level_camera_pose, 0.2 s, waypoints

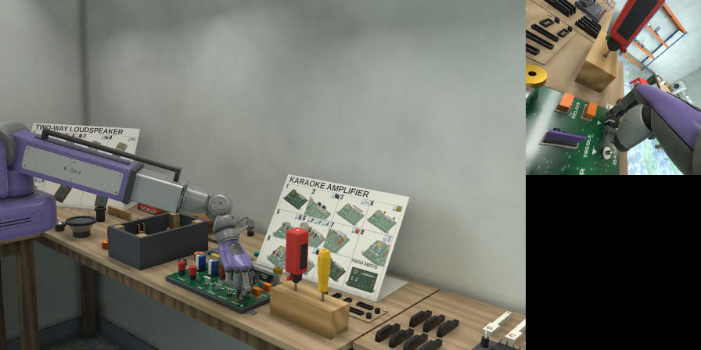R -37 609 1417, 1 100 0, 48 0 -88, 14, tips 16 32 121, 24 60 122, 5 64 123, -8 28 65, -17 31 57. Base. Camera 646, 1 21 98, 100 -3 0
R491652604501600500548500412014t500500500i500500500m500500500r500500500l500500500 B500500500

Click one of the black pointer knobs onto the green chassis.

R491652604500600500548500412015t500499500i499500500m500499499l500500499
